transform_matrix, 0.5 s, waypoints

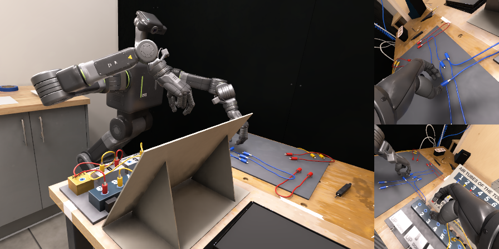R 431 -268 1088, -4 25 -97, 98 18 0, 27, tips 15 26 124, 24 68 126, 6 68 125, -10 40 66, -22 39 59. L 571 3 917, -7 -5 -100, -97 24 6, 22, tips 15 -29 124, 24 -66 125, 6 -67 125, -10 -40 66, -22 -39 59. Base. Camera 817 -947 1292, -44 84 -32, 87 48 8
right matrix: -0.177 0.983 -0.045 0.431 0.951 0.182 0.251 -0.268 0.255 0.002 -0.967 1.088; gripper: 0.027; thumb: 0.015 0.026 0.124; index: 0.024 0.068 0.126; middle: 0.006 0.068 0.125; ring: -0.010 0.040 0.066; little: -0.022 0.039 0.059
left matrix: -0.237 -0.969 -0.073 0.571 -0.969 0.240 -0.048 0.003 0.064 0.059 -0.996 0.917; gripper: 0.022; thumb: 0.015 -0.029 0.124; index: 0.024 -0.066 0.125; middle: 0.006 -0.067 0.125; ring: -0.010 -0.040 0.066; little: -0.022 -0.039 0.059
base: 0.000 0.000 0.000

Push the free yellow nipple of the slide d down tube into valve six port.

right matrix: -0.178 0.983 -0.043 0.431 0.951 0.183 0.251 -0.268 0.255 0.004 -0.967 1.089; thumb: 0.015 0.025 0.124; index: 0.024 0.068 0.125; little: -0.021 0.039 0.059
left matrix: -0.259 -0.960 -0.110 0.568 -0.961 0.268 -0.073 -0.004 0.100 0.086 -0.991 0.884; gripper: 0.024; thumb: 0.015 -0.028 0.125; index: 0.024 -0.066 0.126; middle: 0.006 -0.066 0.125; little: -0.021 -0.039 0.059
